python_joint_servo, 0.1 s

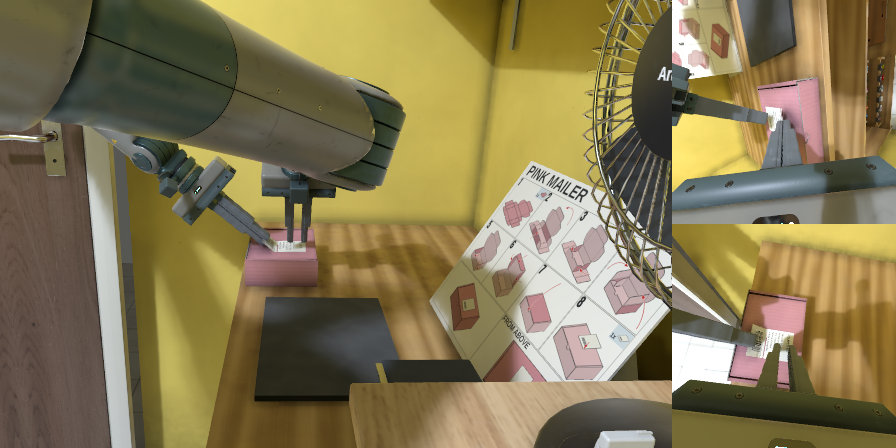R joints 74 0 -83 56 -114 59 14, 787 141 84, 34 33 -88, 70 -72 1, 15. L joints 91 43 -128 90 -128 2 -52, 750 202 73, 54 -55 -64, -44 46 -77, 0. Torso joints 747. Base. Camera 63 -541 416, 74 60 -30, 64 -77 5
right.servo_j([1.285, -0.003, -1.451, 0.986, -1.996, 1.029, 0.242])
right.gripper.move(0.015)
left.servo_j([1.586, 0.753, -2.240, 1.579, -2.226, 0.038, -0.903])
left.gripper.move(0.000)
torso.move(0.747)
base.move(0.000, 0.000, 0.000)

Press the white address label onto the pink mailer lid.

right.servo_j([1.264, -0.011, -1.460, 0.973, -2.009, 1.009, 0.243])
left.servo_j([1.592, 0.747, -2.253, 1.577, -2.219, 0.034, -0.898])
